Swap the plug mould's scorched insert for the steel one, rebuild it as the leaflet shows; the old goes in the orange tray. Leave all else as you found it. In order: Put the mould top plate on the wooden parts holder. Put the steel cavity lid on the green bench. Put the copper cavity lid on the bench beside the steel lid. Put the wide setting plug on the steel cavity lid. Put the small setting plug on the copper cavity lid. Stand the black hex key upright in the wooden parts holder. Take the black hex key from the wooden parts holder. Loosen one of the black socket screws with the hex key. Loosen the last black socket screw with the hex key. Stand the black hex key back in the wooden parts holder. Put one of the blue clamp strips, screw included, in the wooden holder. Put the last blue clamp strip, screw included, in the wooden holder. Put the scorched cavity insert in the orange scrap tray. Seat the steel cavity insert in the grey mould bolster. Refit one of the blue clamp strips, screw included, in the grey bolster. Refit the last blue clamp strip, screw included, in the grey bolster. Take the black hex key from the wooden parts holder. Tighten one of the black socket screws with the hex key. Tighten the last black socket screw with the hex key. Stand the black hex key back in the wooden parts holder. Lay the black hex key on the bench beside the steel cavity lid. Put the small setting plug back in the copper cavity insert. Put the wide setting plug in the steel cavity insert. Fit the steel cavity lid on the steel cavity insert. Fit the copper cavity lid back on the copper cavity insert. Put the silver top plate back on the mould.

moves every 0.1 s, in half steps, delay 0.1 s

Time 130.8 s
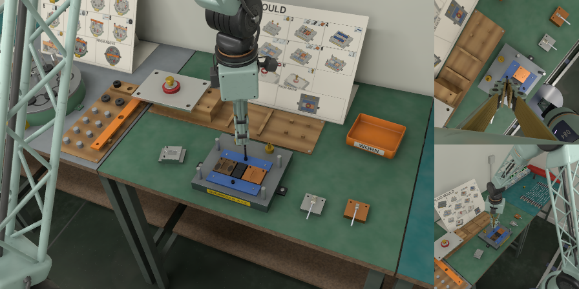C546 R495694447499600500508500400004e453515390

R502502499501414498500
R502502499500424500500
R502502499500456500500
hold
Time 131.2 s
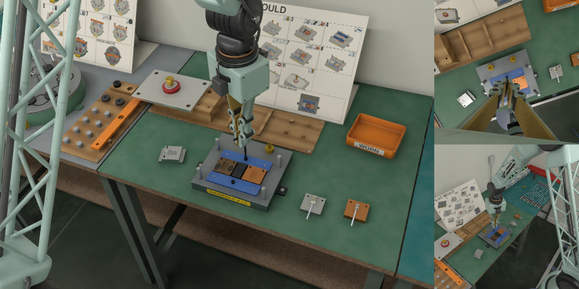C546 R495694446500600500563500422004e453514390

hold
R499496502500508500500
R499490502500518500500
R499488502500544500500
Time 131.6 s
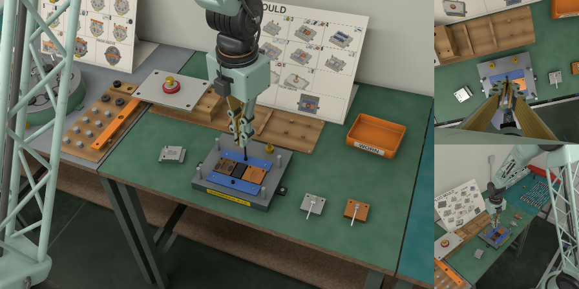C546 R496694446500600500567500425004e453514390

R499494502500568500500
R499498504500582500500
R499500504500584500500
R499500504500582500500
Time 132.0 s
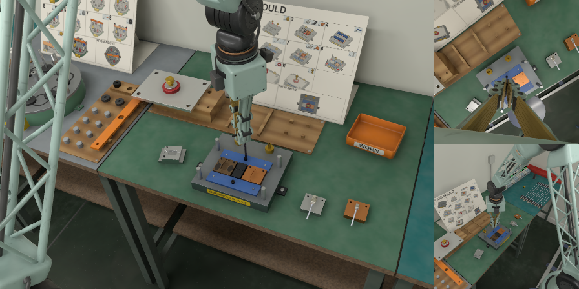C546 R495692447500600500530500405004e452514389

R499500502500582500500
R501500502500584500500
R501500502500586500500
R503500505500588500500
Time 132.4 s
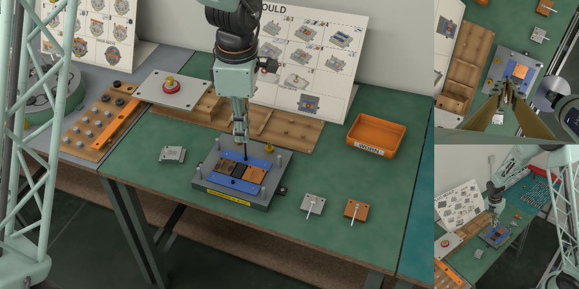C546 R495692447500600500471500404004e452514390

R501500502500586500500
R501500502500586500500
R504500501500586500500
R504500501500586500500
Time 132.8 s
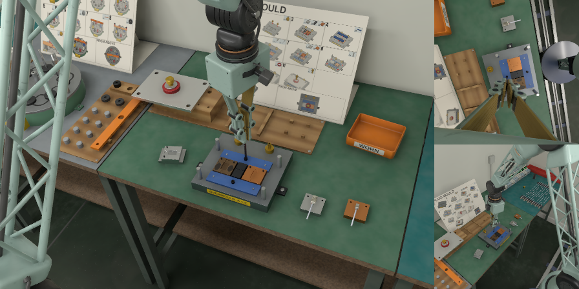C546 R496692448500600500421500439004e452514390

R504500501500586500500
R502500501500586500500
R502500499500586500500
R504500499500588500500
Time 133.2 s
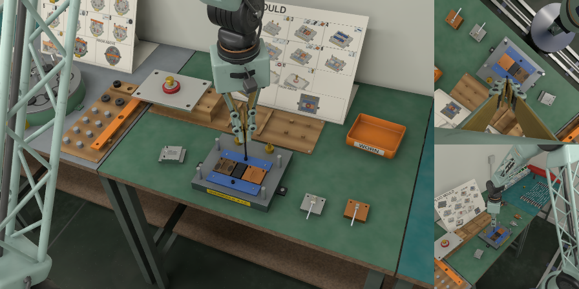C546 R497692448500600500400500497004e452514390

R504500499500588500500
R502500499500586500500
R502500499500586500500
R502500499500586500500
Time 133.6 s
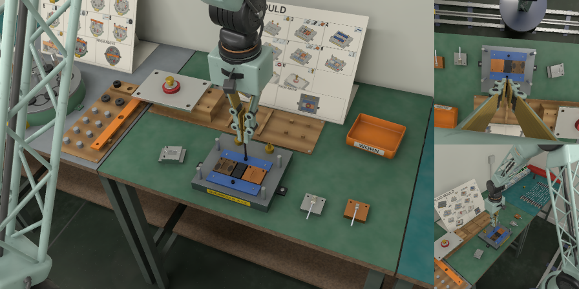C546 R497692448500600500417500556004e453514390

R501500496500586500500
R501500496500586500500
R501498496500586500500
R501500496500586500500
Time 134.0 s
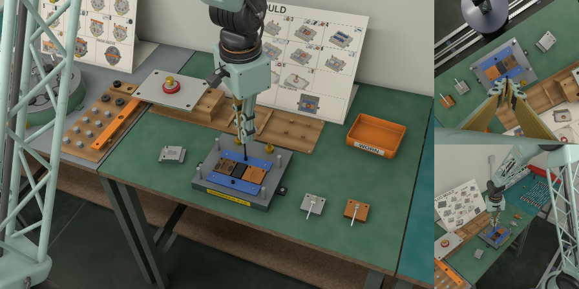C546 R498692447500600500465500594004e453514390

R499500496500586500500
R499500498500586500500
R499500498500586500500
R499500498500588500500
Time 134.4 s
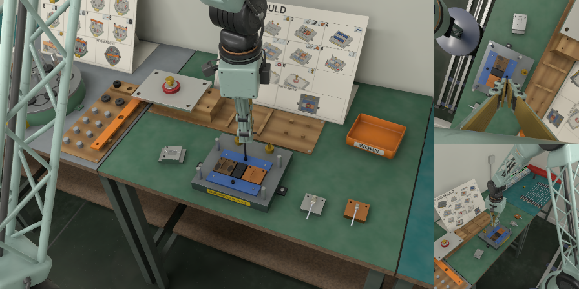C546 R498692447500600500526500597004e453514389

R499500498500588500500
R497500497500586500500
R497500497500586500500
R496502499500584500500
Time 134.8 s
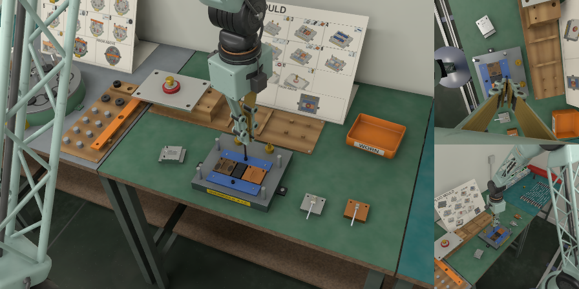C546 R497692446500600500578500563004e453514389

R498502499500576500500
R498510499499546502500
R500512500
R500510500500502500500
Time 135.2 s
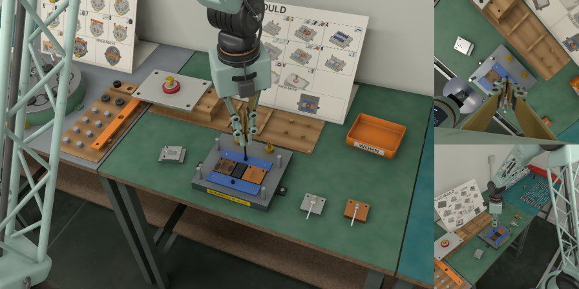C546 R497693446500600500598500517004e453514390

R500502500
hold
hold
R502502501500466500500
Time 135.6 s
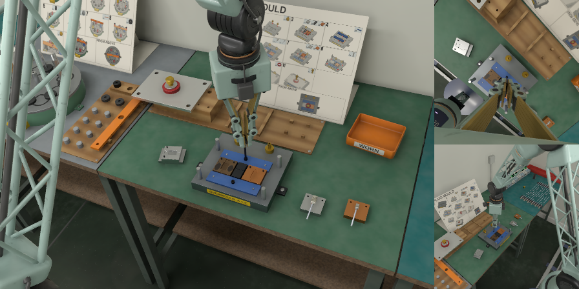C546 R497694446500600500599500516004e453514390

R502502501500432500500
R504502501500416500500
R503502503500416500500
R503502503500414500500
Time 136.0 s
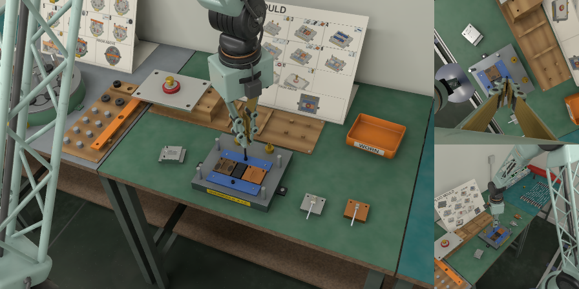C546 R497694446500600500586500551004e454515390

R501502502500414500500
R501502502500414500500
R501502502500414500500
R501502502500414500500
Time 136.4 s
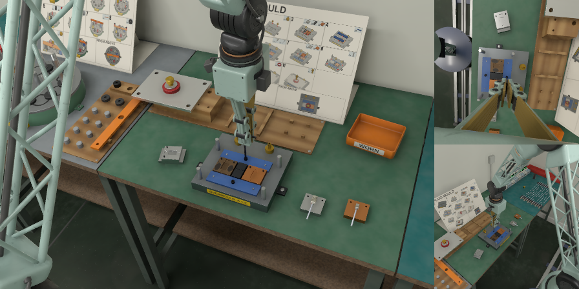C546 R498694446500600500541500591004e454515390

R501502504500414500500
R499502504500414500500
R499502502500414500500
R498502501500414500500
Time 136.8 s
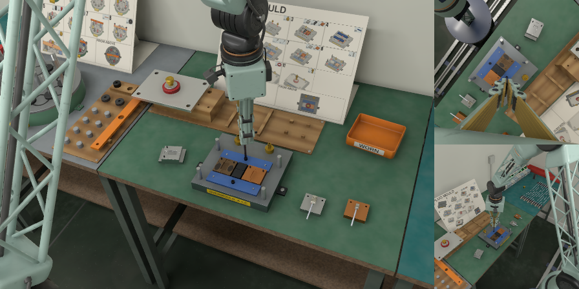C546 R498694447500600500482500598004e454515391

R498502501500414500500
R498502501500414500500
R498502501500412500500
R498502501500412500500
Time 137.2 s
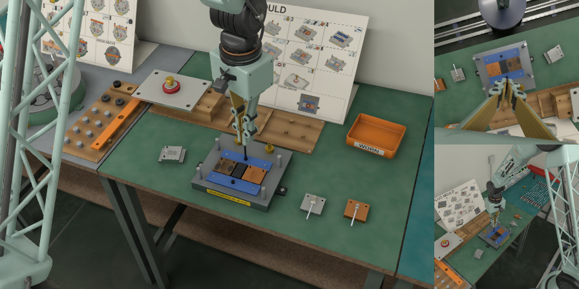C546 R497694448500600500429500570004e454515391

R498502501500412500500
R496502501500414500500
R496502499500414500500
R496502499501414498500
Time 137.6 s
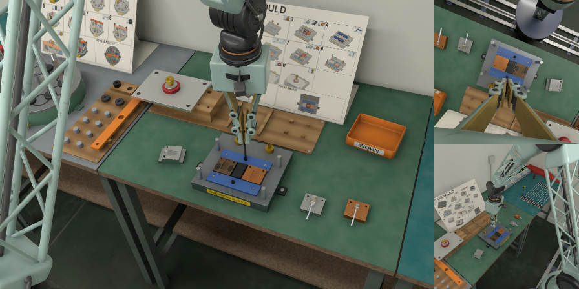C546 R497694448499600500401499515004e454515391

R496502499500414500500
R498502499500416500500
R498502499500416500500
R499502498500416500500
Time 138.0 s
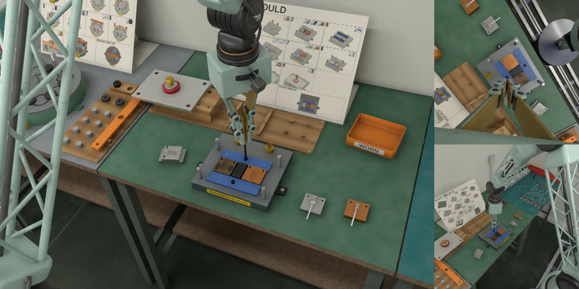C546 R496694448500600500410500456004e453515391

R499502498501414498500
R499502498501414498500
R499502498501414498500
R499502498500416500500
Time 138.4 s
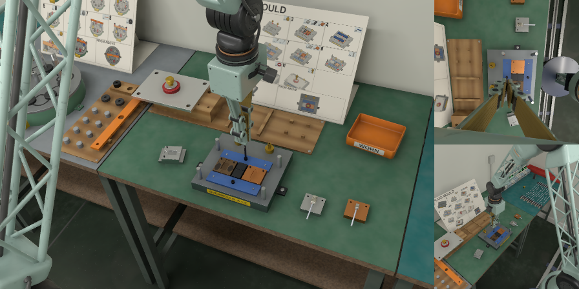C546 R495694448500600500452500412004e453515391

R501502496500416500500
R501502496500414500500
R501502496500414500500
R502502499498416499500
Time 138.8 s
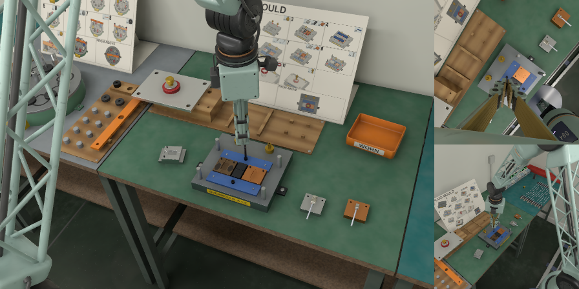C546 R495694447500600501511501401004e453514390

R502502499500414500500
R502502499500426500500
R501502498501460498500
R500502500500488500500
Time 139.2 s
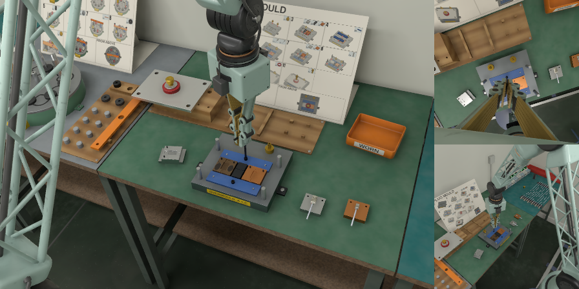C546 R496694446499600500564500423004e453514390

R500502500500498500500
hold
hold
R500496500500508500500
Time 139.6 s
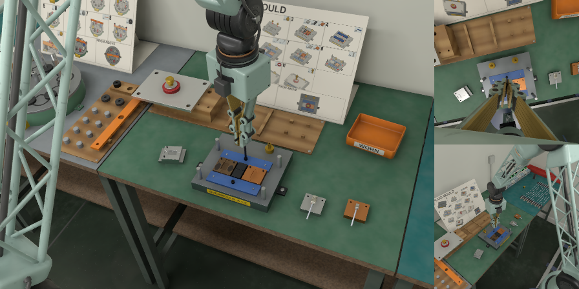C546 R496694446500600500568500427004e453514390

R499490502500518500500
R499488502500544500500
R499494504500568500500
R499498504500582500500
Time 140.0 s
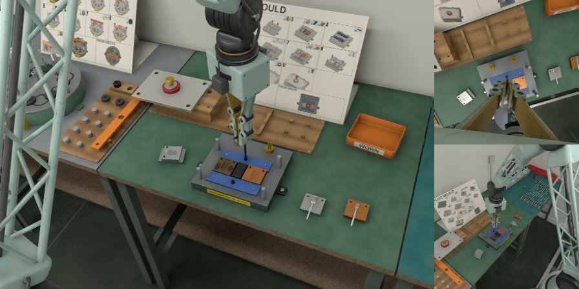C546 R495692446500600500556500417004e452514389

R499500504500584500500
R499498502500582500500
R501500502500582500500
R501500502500584500500
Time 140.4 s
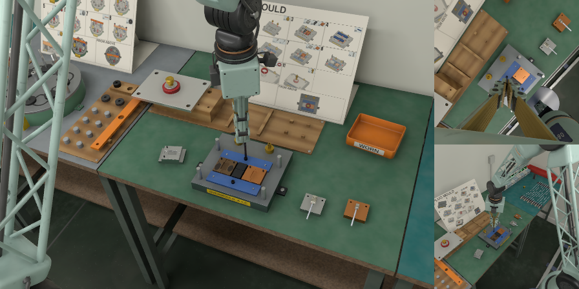C546 R495692447500600500501500400004e452514389

R501500504500586500500
R501500504500586500500
R501500502500586500500
R504500501500586500500
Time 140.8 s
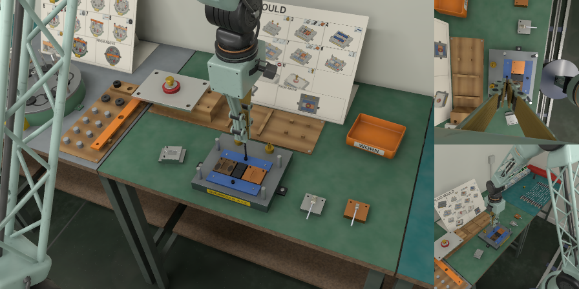C546 R496692448500600500443500418004e452514390

R504500501500588500500
R504500501500588500500
R504500501500586500500
R504500501500586500500
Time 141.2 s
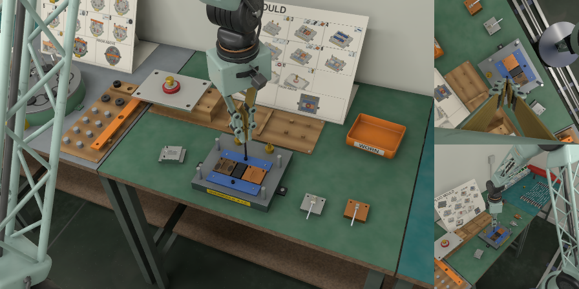C546 R496692448500600500406500467004e452514390

R502500501500586500500
R502500499500588500500
R502500499500586500500
R504500499500586500500
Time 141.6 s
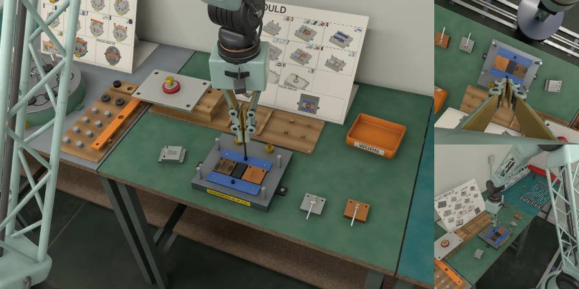C546 R497692448500600500404500528004e453514390

R502500499500586500500
R503500497500586500500
R501500496500586500500
R501500496500586500500
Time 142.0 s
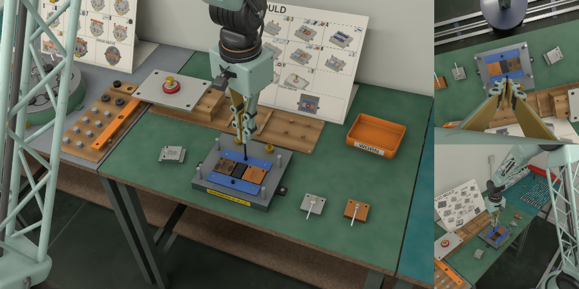C546 R497692448500600500438500579004e453514390

R501500496500588500500
R501500496500588500500
R499500498500586500500
R499500498500586500500
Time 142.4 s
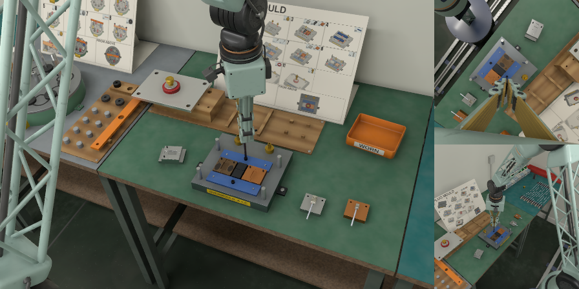C546 R498692447500600500496500600004e453514389

R499500498500586500500
R499500496500586500500
R497498497500586500500
R497500497500586500500
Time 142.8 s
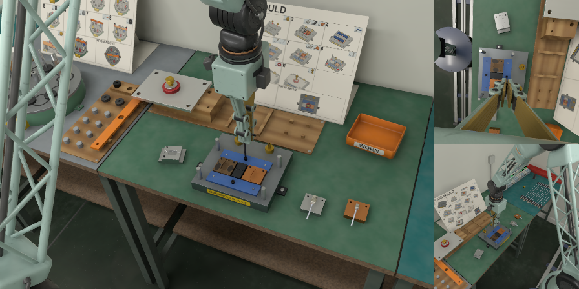C546 R497692446500600500555500584004e453514389

R497502497500586500500
R498502499499584502500
R498502499499576502500
R498508499500548500500
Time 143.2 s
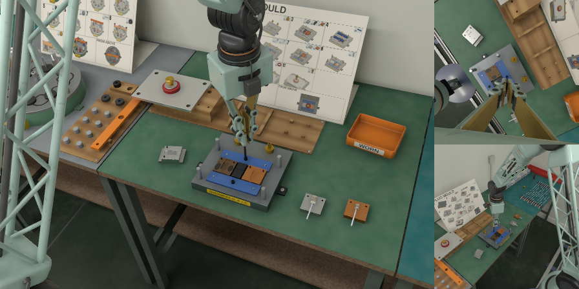C546 R497692446500600500593500537004e453514389

R500512500
R500510500
hold
hold
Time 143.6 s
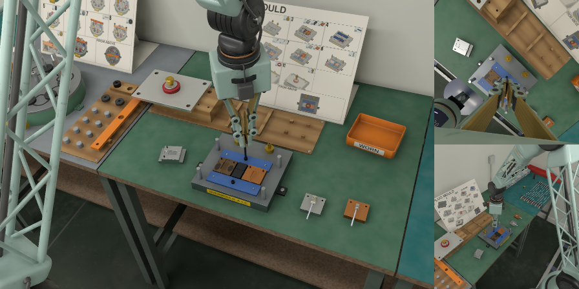C546 R497694446500600500599500516004e453514390

R502502501500466500500
R504502501500432500500
R503502503500416500500
R503502503500414500500
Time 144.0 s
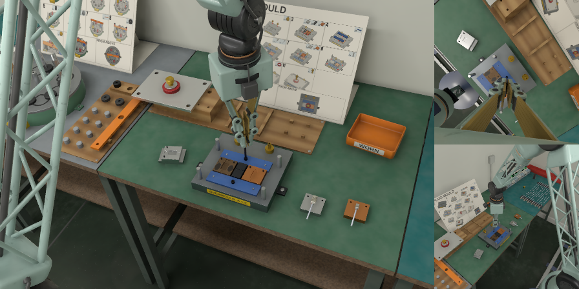C546 R497694446500600500593500538004e453514390

R503502503500414500500
R501502502500414500500
R501502502500414500500
R501502502501414498500
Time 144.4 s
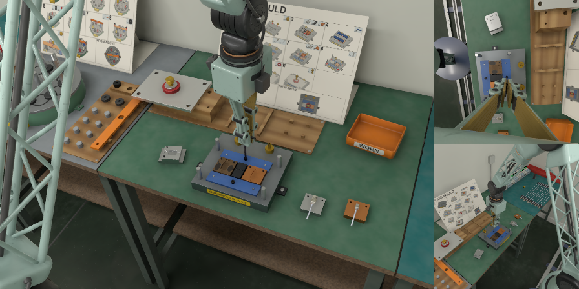C546 R498694446499600500555500584004e454515390

R501502502500414500500
R499502502500414500500
R499502504500414500500
R499502502500414500500
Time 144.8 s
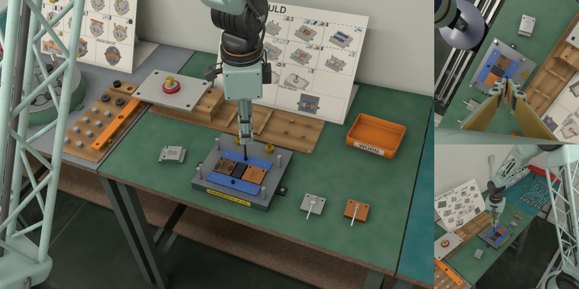C546 R498694447499600500497500600004e454515390

R499502502500414500500
R498502501500414500500
R498502501501414498500
R498502501500414500500
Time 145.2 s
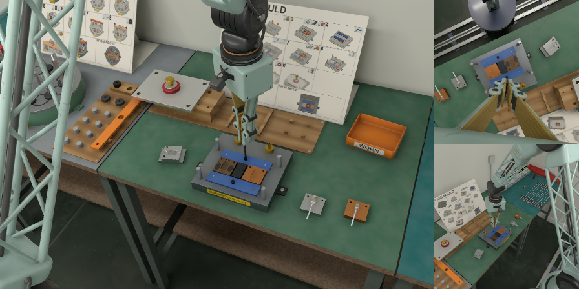C546 R498694448500600500440499580004e454515391

R498502501500414500500
R498502501500414500500
R496502501501414498500
R496502501498416499500
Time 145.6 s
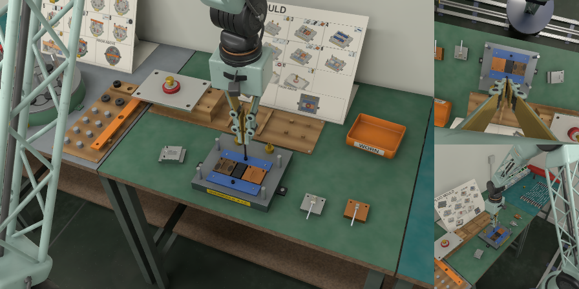C546 R497694448499600501405499531004e454515391

R496502499500416500500
R498502499500414500500
R497502497500414500500
R498502499498416499500
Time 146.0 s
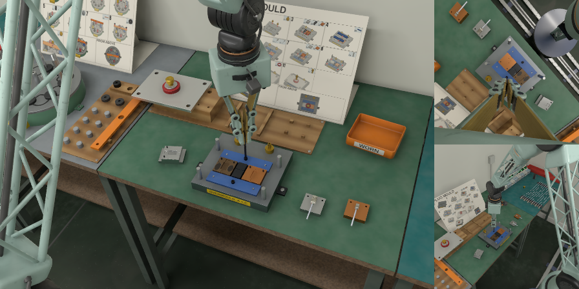C546 R496693448500600501404500471004e453515391

R499502498500416500500
R499502498500416500500
R499502498501416498500
R499502498499414498500
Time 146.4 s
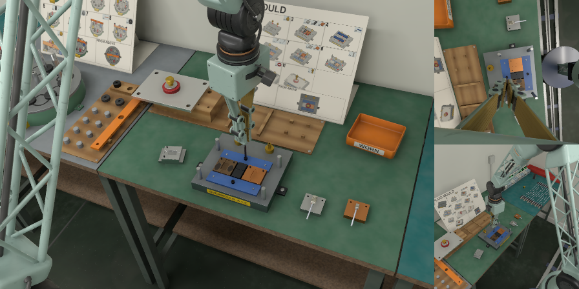C546 R496693448499600500438500422004e453515391

R499502496500414500500
R501502496500416500500
R501502496500416500500
R501502498498416499500
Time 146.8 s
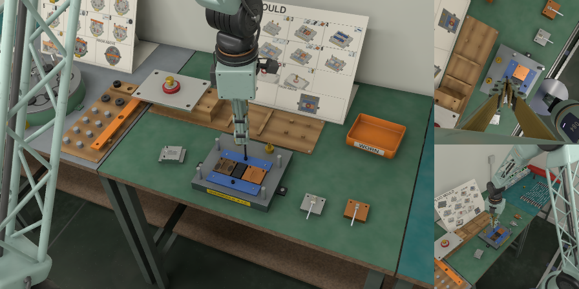C546 R495693447499600500494500400004e453514390

R502502499500416500500
R503502497500416500500
R501502496500424500500
R501502498500456500500
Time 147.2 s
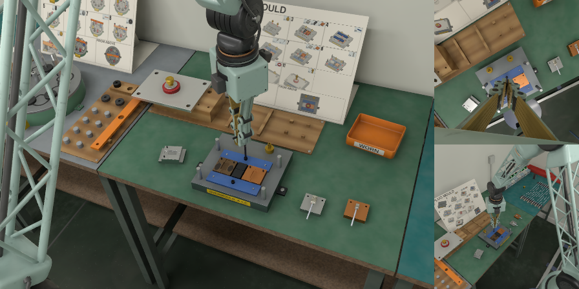C546 R495693446499600500552501415004e453514390

R500502500
R500502500500498500500
hold
R499500502498502499500
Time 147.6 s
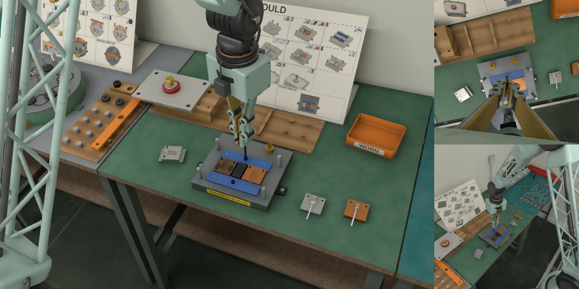C546 R496693446500600500568500427004e453514390

R499494502500510500500
R499488502500522500500
R499488502502548501500
R499494502500572500500
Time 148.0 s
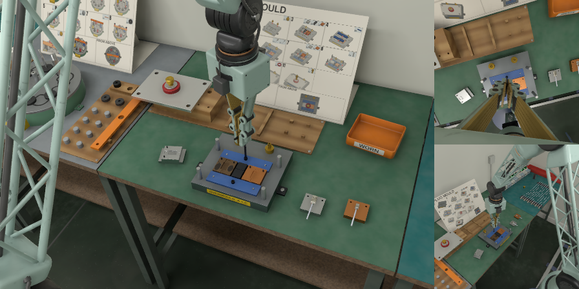C546 R495692446500600500563500422004e452514389

R499500502500584500500
R499500504500584500500
R499500504500582500500
R501500504500582500500
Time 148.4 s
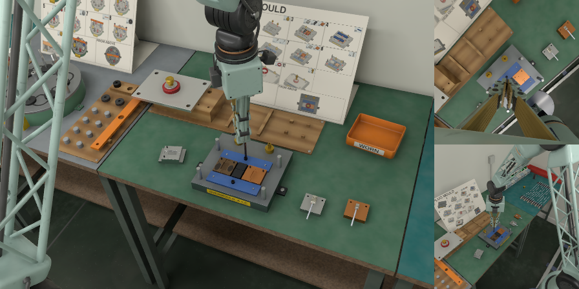C546 R495692447500600500512500401004e452514389

R501500502500584500500
R501500502500586500500
R501500502500588500500
R503500503500586500500
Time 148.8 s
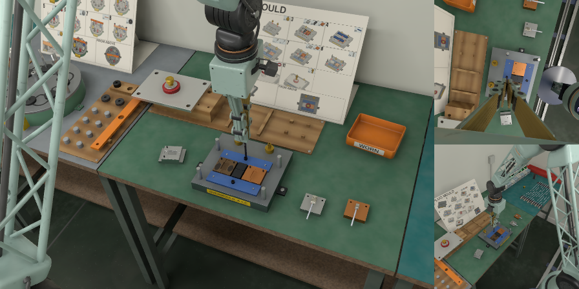C546 R495692447500600500454500411004e452514389

R503500503500586500500
R503500503500586500500
R502500501500586500500
R502500501500586500500
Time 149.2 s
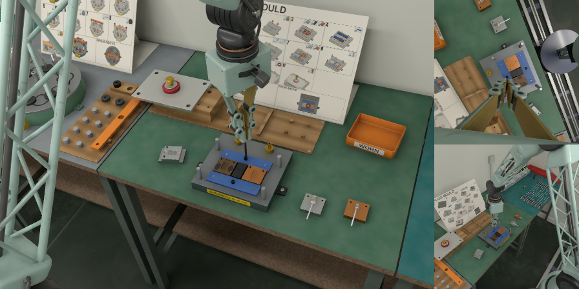C546 R496692448500600500411500455004e452514390

R504500499500586500500
R504500499500586500500
R504500499500588500500
R502500499500586500500
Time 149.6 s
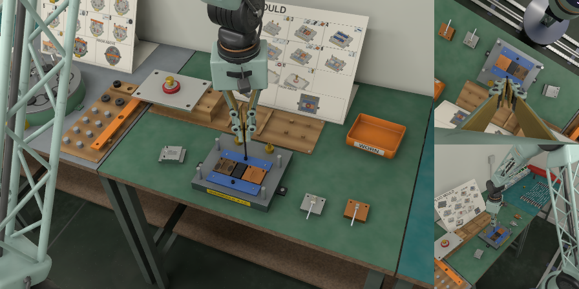C546 R497692448500600500401500515004e452514390

R502500499500586500500
R502500499500586500500
R502500499500586500500
R503500497500586500500
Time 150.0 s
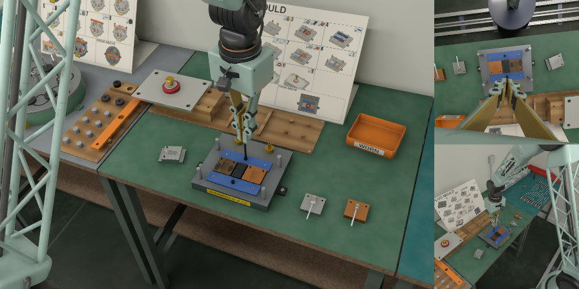C546 R497692448500600500429500570004e453514390

R501500496500586500500
R501500496500588500500
R499500496500588500500
R499500496500586500500
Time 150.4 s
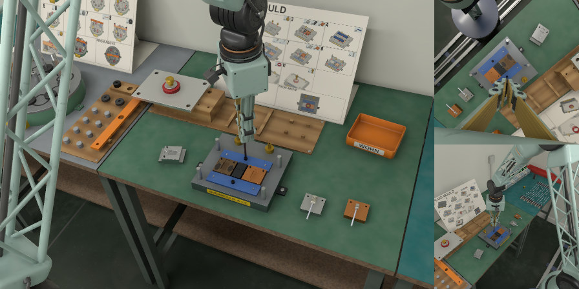C546 R498692447500600500484500599004e453514389

R499498498500586500500
R499500498500586500500
R499500498500586500500
R497500497500586500500
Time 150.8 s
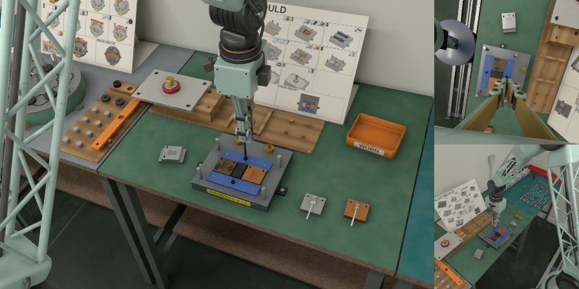C546 R498692446500600500544500590004e453514389

R497500497500586500500
R497502497500584500500
R498502499500584500500
R498504499500572500500
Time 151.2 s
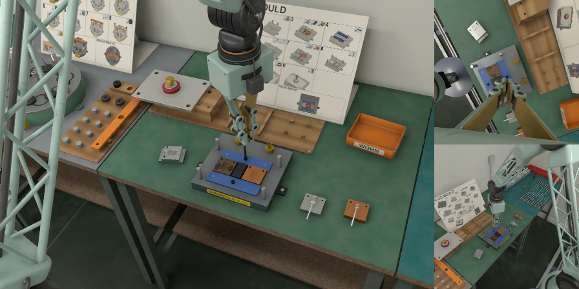C546 R497692446500600500588500548004e452514389

R498508499500542500500
R498512499
R500508500
hold
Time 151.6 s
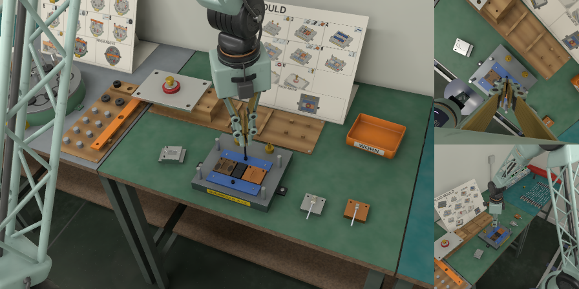C546 R497693446500600500599500516004e453514389

hold
R502502501500466500500
R504502501500432500500
R504502501500416500500
